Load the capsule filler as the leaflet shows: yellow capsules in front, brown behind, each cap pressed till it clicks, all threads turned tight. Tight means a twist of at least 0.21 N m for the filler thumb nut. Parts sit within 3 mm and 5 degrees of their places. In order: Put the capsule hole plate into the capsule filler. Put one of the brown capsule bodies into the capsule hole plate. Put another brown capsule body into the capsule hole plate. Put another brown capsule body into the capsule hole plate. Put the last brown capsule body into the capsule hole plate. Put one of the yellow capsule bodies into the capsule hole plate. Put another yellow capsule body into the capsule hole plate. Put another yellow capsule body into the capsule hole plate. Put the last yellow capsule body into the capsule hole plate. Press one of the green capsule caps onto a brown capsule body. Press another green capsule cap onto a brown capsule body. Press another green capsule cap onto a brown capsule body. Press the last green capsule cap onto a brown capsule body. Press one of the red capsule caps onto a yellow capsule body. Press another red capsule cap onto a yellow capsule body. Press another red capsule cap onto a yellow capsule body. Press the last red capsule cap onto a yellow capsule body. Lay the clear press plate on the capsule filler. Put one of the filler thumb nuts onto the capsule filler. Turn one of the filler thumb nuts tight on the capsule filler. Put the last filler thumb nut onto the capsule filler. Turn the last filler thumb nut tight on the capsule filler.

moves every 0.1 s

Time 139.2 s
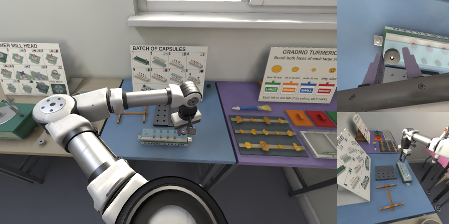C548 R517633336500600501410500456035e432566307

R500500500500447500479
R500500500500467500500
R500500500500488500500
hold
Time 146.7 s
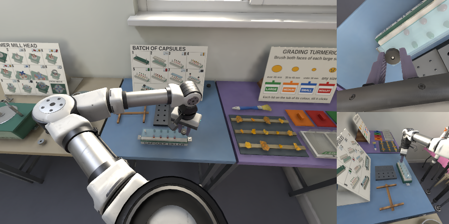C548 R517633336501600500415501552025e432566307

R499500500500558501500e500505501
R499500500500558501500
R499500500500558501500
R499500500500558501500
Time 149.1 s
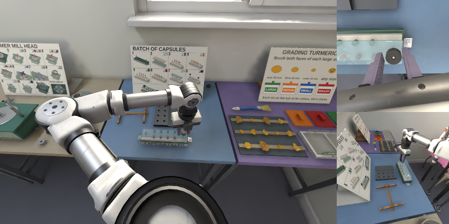C548 R517634336500600501596500528034e432569307

R500500500500443500500
R500500500500443499500e500501499
R500500500500443499500
R500500500500443500500
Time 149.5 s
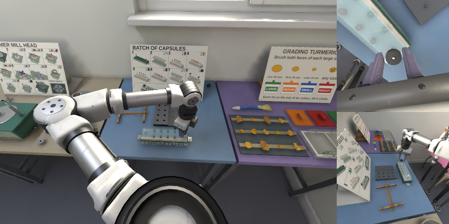C548 R517633336500600500542500591034e432567307

R500500500500443500500e501501501
R500500500500443500500
R500500500500442500500
R500500500500442500500
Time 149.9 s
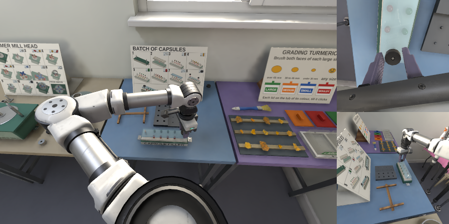C548 R517634336500600500459500591034e432568307

R500500500501443500500
R500500500501443500500e499500499
R500500500500443499500
R500500500500443499500
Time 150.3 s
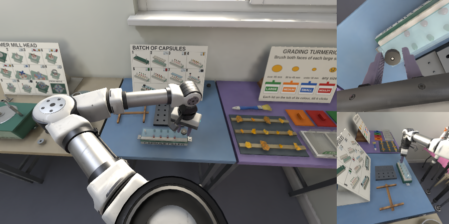C548 R517633336501600500404501529034e432566307

R500500500500443500500e501500501
R500500500500443500500
R500500500500443500500
R500500500500443500500
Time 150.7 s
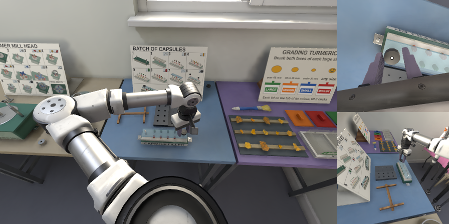C548 R517634336501600500415501447034e432567307

R500500500500456500500
R500500500500478500500
hold
hold
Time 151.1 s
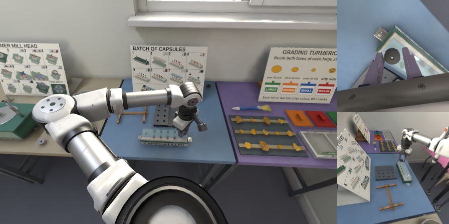C548 R517634336501600500435500424034e432566307

R500500500500500500480
hold
hold
hold
hold
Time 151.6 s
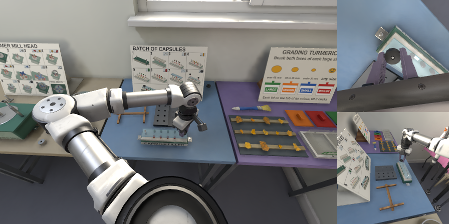C548 R517634336501600500435501424026e432566307

hold
R500500500500505501500
R500500500500525501500
R499500499500546500500e500503499
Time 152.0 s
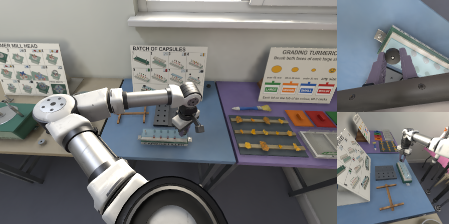C548 R517634336501600500418501442025e432566307

R499500499500556501500
R499500499500558501500
R499500499500559501500
R499500499500559501500
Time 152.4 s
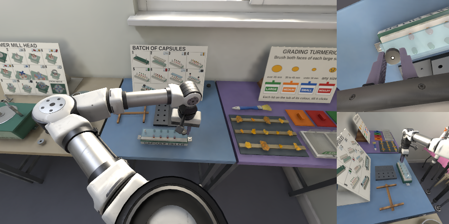C548 R517633336501600500403501525025e432566307

R499500499500559501500
R499500499500559501500e501502501
R499500499500559501500
R499500499500559501500
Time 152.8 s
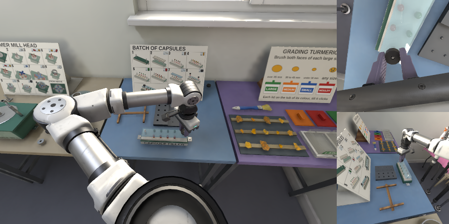C548 R517633336501600500458501591025e432567307

R498500500501559501500
R498500500501558501500
R498500500501558501500
R498500500501559501500
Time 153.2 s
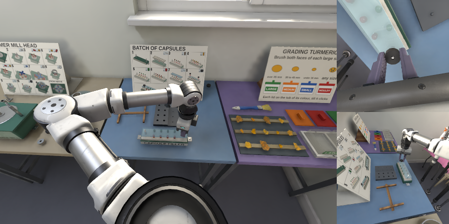C548 R517633336501600500543500590025e432567307

R499500500501559501500e499503500
R499500500501559500500
R499500500500559500500
R499500500500556500500
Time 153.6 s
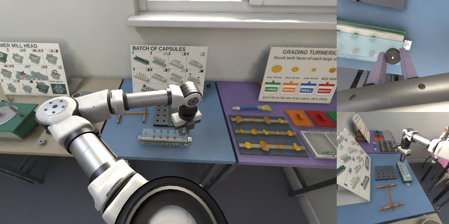C548 R517633336501600500597499525025e432568307

R499500500500543500500
R499500500500530500500
R499500500500524500500
R499500500500522500500
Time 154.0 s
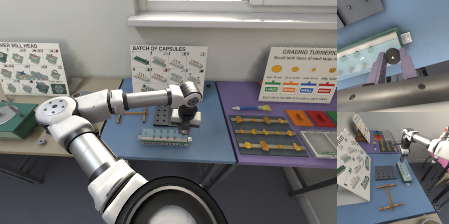C548 R517633336501600500598499480025e432568307

R499500500500517500500
R499500500500511500500
R499500500500509500500
R499500500500508500500
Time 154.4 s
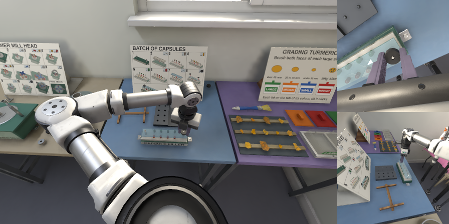C548 R517633336501600500593499464025e432568307

R500500500500497500500
hold
hold
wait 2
R500500500500499500517
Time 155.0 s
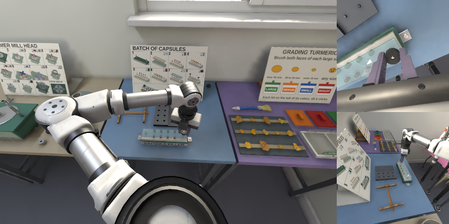C548 R517633336501600500594499467025e432568307

hold
hold
R500500500500499500500
hold
hold
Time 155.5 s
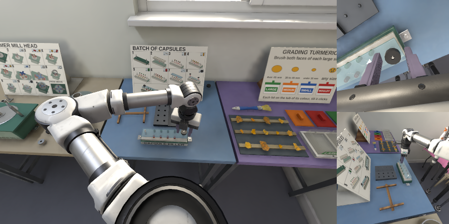C548 R517633336501600500595499468042e432568307

R500497500
R500491500
R500486500
R500485500
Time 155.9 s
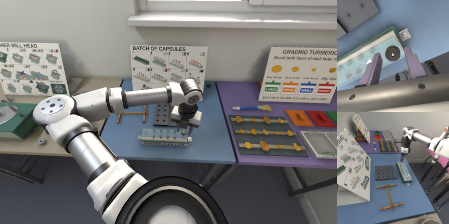C548 R517630336501600500595499468042e432566307

R500489500
R500495500
hold
hold
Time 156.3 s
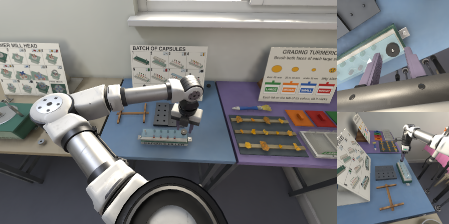C548 R517627336501600500595499468042e432565306

B503498500
B510491500
B520481500
B529472500
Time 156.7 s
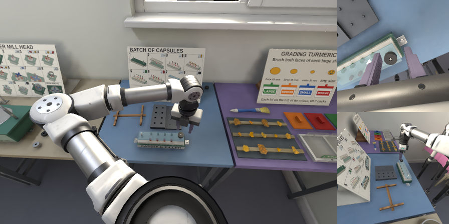C548 R517627336501600500595499468042e431565305

B535467500
B537467500
B534470500
B527475500
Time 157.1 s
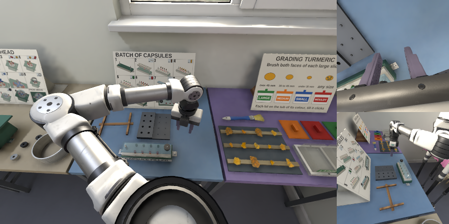C549 R517627336501600500595499468042e430565305

B517483500
B507493500
hold
hold
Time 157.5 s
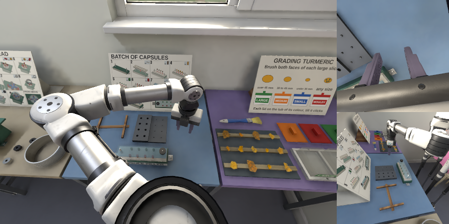C548 R517627336501600500595499468042e432565307

hold
hold
hold
hold
R500492500500498500500
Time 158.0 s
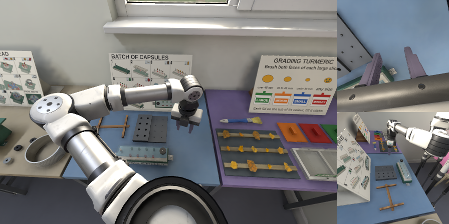C548 R517627336501600500595499468042e432565306

R502486503500494500500
R510489516502483500500
R518496531502471500500
R524500541503463500500
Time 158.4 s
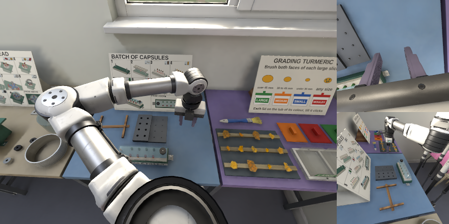C548 R521623343500600502600500493042e437561311

R526500544503459500500
R526499546504457500500
R524499548504457501500
R522500548503457502500
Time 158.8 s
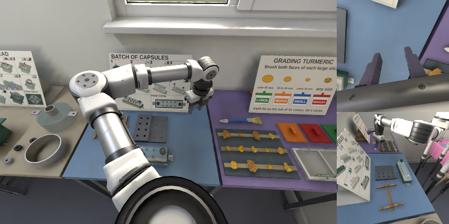C548 R532623363497600505585500553042e452559323

R520500549503457502500
R517499550503457502500
R513499550503458503500
R510500551502462503500
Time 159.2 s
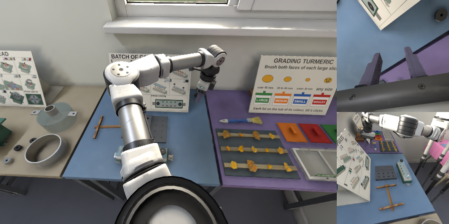C548 R539623384489599504536501593042e470558332

R508500551501467502500
R506501552501480501500
R505504550
R504519539
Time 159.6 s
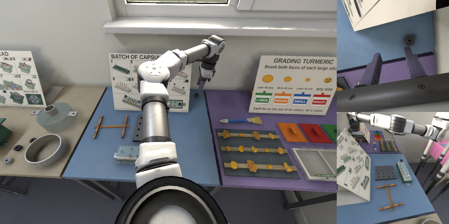C548 R542624406486599500505501600042e491562338

R502533526
R500533513
R500524504
R500512501
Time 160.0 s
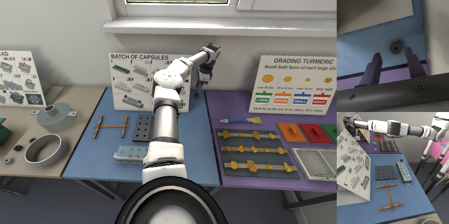C548 R542636413486599501506500600042e499569339

hold
hold
hold
R500507501
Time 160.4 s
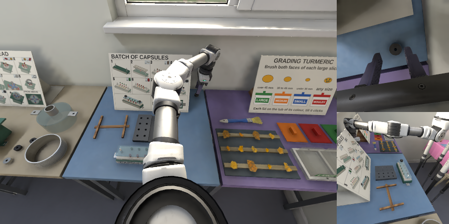C548 R542637413486599501506500600042e499570339

R501514502
R501519503
R500519503
R500518501
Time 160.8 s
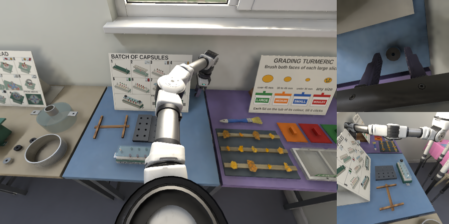C548 R542645414486599501506500600042e501574339

R500514500500500500472
R500507500
R500502500
hold
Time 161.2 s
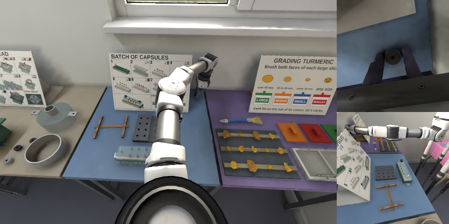C548 R542648414486599501506500600027e501576339

hold
hold
R500498500
R500491500
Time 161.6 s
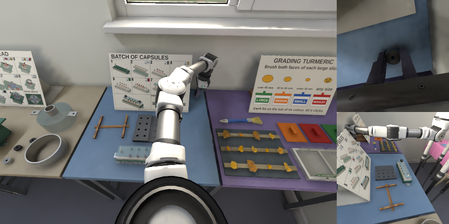C548 R542647414486599501506500600025e501576339

R500480500
R500466498
R499456494
R494460479
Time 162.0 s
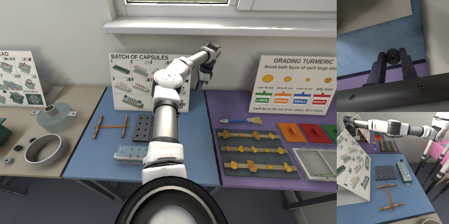C548 R542632412486599501506499600025e498568339

R489472463
R485486452e445486490
R484496448499498500500
R481500448499489500500
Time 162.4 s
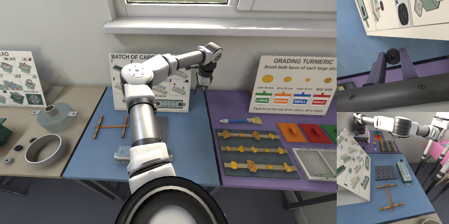C548 R536626392486599502503499600025e477561335

R478501450499477500500
R475501453499462500500
R472501455499450500500
R469501458499445500500
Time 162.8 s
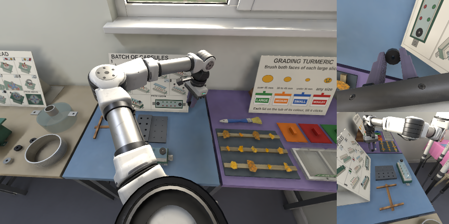C548 R525626371488599494446499584025e459558327

R466501462499444499500
R464501465499443499500
R462501467499443500500
R460501469499444500500
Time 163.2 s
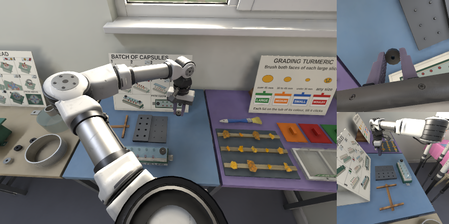C548 R509627356498599487401500516025e441554314

R460501471499444500500
R460500472499444500500
R460500472500445500500
R459501472500445500500e471489442
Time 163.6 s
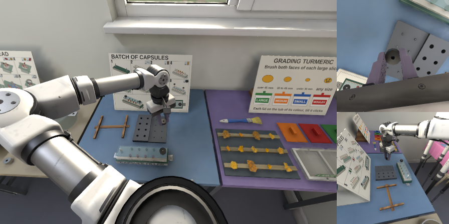C548 R492627344509599490422500438025e425549292

R459501473499444500500e476489440
R459500473499444500500e481490438
R459500473500445500500e483501436
R459500473500445500500e488500434
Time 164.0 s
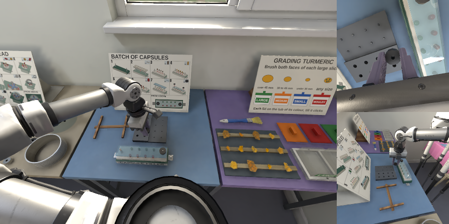C548 R475626332514599500494500400025e416546265

R458500473500445500500e497491436
R458501473499445500500e503488440
R460501474499449500500e502503443
R467501479500468500500e503509457
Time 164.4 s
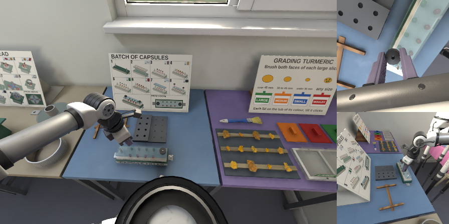C548 R457627321512599509565500424025e416544238

R478502485500488500500e503505472
R489502493e502501488
R496501498e501500498
Re500500501
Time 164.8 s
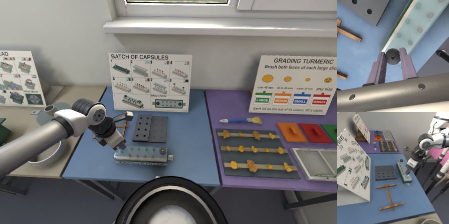C548 R453627318511599510568500427025e417546230

hold
R500500499
R497502496
R493504493
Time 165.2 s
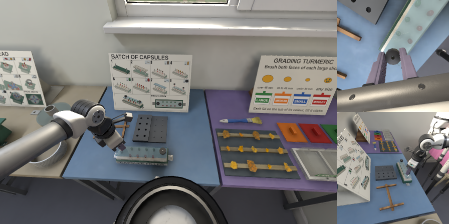C548 R452628317511599510568500427025e417546229

R494505494
R498505498
R500506500
R500507500
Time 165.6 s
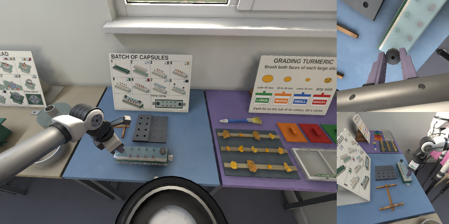C548 R451630316511599510568500427025e417547227

R500507500
R500506500
R500504500
hold
hold
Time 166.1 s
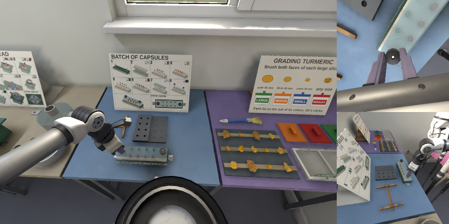C548 R451632315511599510568500427025e417548228

R500500500
hold
hold
hold
R500500500500500500513
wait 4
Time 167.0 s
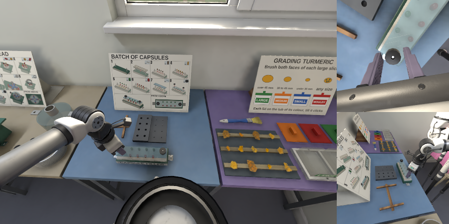C548 R451632315511599510568500427038e417548228

hold
R500500500498500502500
R499501499493500508500
R498501499491500511500e497490527
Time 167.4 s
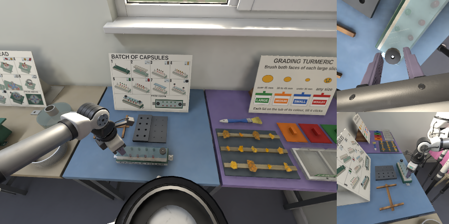C548 R451632315503600503568500427038e417545232

hold
hold
hold
R500500500499500500476
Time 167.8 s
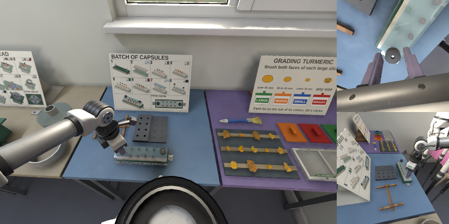C548 R450632315500600501568500427038e416545236

R500500500
hold
hold
hold
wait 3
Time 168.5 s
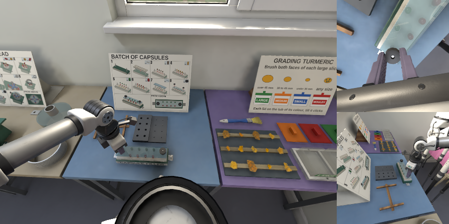C548 R450632315500600500568500427025e416545237

R500500500500525500500
R500500500500550500500
R500500500500559500500
R500500500500559500500
